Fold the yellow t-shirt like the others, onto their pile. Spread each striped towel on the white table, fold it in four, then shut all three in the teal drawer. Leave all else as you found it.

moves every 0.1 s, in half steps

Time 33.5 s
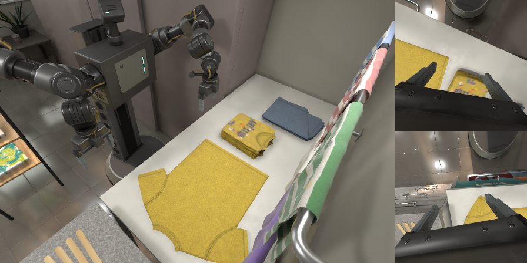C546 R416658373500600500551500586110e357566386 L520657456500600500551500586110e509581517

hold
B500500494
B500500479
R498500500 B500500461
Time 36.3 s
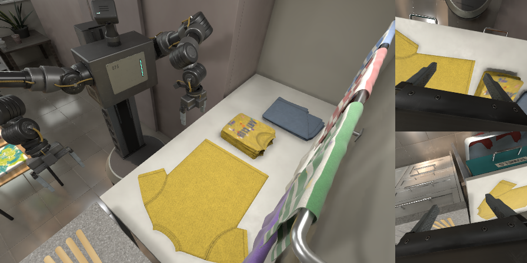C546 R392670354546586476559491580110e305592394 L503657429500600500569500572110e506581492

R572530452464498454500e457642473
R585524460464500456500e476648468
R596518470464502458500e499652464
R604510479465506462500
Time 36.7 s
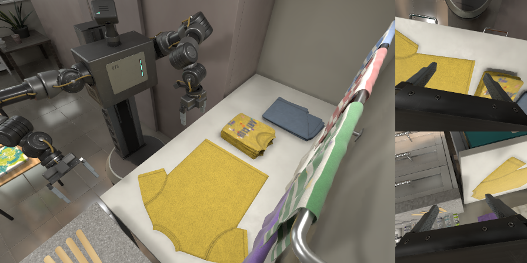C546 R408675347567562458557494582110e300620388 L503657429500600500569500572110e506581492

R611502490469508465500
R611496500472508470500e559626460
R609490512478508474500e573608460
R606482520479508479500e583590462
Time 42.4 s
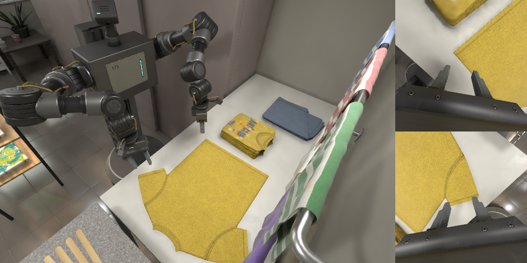C546 R452680379525595483405520476051e380598371 L515678434510599494496494400051e512583496

R500512510496462512497 L506518501501540494497e510512500
R501514508496460512500 L508518503501540494500e510510500
R501514508496462512497 L506518501501538494497e512514500
R501516506496462514500 L508518501503538494500e510514500
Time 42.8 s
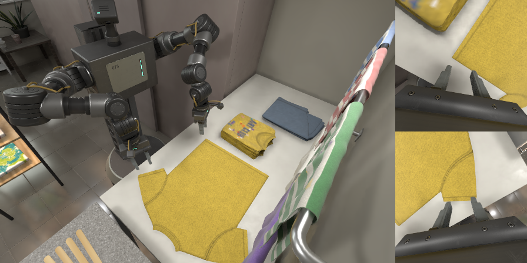C546 R452683380521597486413512452045e383598372 L516682434511599492469496405045e514585496

R499516506496462514497 L506520501503540494497e510516500
R499516506496462514500 L508520501501540494500e510514501
R499514506496462512500 L506520501501538494500e512516502
R499512506499468510500 L506516501501532494500e510512501
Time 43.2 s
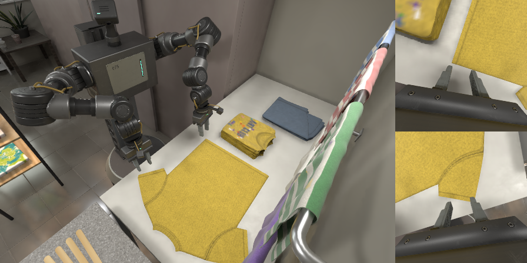C546 R452686382516598488428503431042e387598373 L518686434513599490445499417042e516588496

R502508502499476508500 L504510501501524496500
R500506500 L502506500
R500502500500496502497 L500502500500504500497
R498500502500500500497 L500500500500500500497
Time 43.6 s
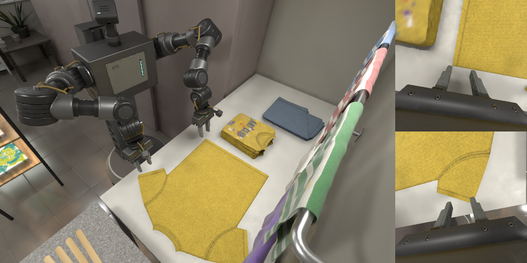C546 R452688382513599489436500423042e388598373 L518688434513598489436500423040e517589496

R500498502500500500497
L500500500500500500500
R500500500
hold
hold
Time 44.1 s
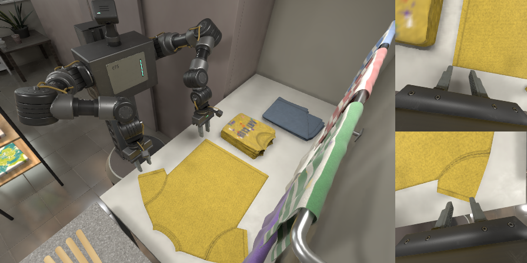C546 R452687382513599489436500423039e388598373 L518688434513598489436500423039e517589496

R500506498 L498506498
R501516496 L499516496e507520495
R503528494 L499528494e513534492
R503536492 L499534492e514538490
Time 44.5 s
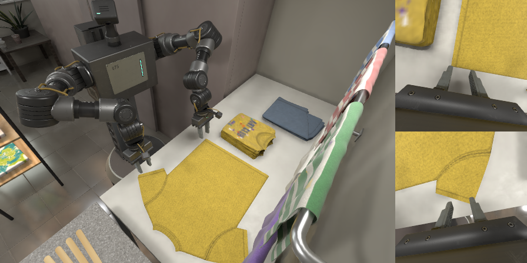C546 R452690381513599489436500423039e389600373 L518690433513598489436500423039e518593495

R503538494 L499538494
R501538496 L499540496
R500538498 L498540498
R500538498 L500538498
